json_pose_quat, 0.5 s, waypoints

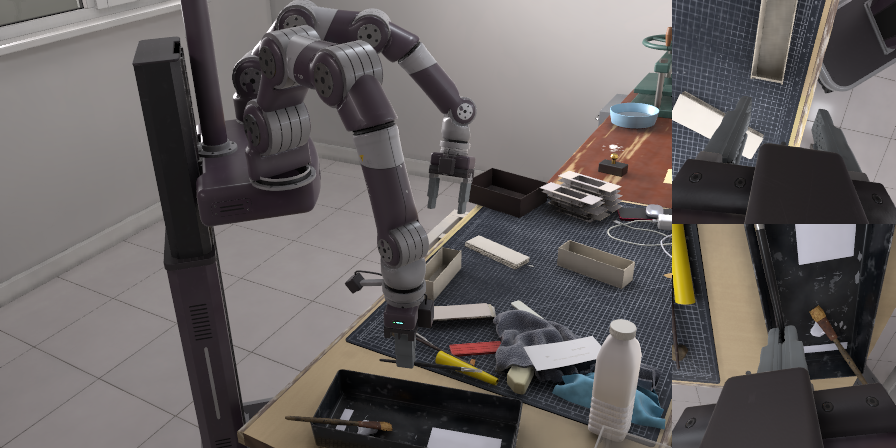R 207 -524 119, 0 2 -100, -46 -89 -2, 4. L 453 -24 140, -23 -26 -94, -75 67 0, 65. Camera -41 -1444 858, 14 88 -45, 98 -19 -7
{"right": {"position": [0.207, -0.524, 0.119], "rotation": [0.009, -0.971, 0.237, 0.001], "gripper": 0.004}, "left": {"position": [0.453, -0.024, 0.140], "rotation": [0.158, 0.402, -0.899, 0.072], "gripper": 0.065}}

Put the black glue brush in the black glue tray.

{"right": {"position": [0.203, -0.539, 0.119], "rotation": [0.005, -0.966, 0.258, 0.002]}, "left": {"position": [0.453, -0.023, 0.140]}}
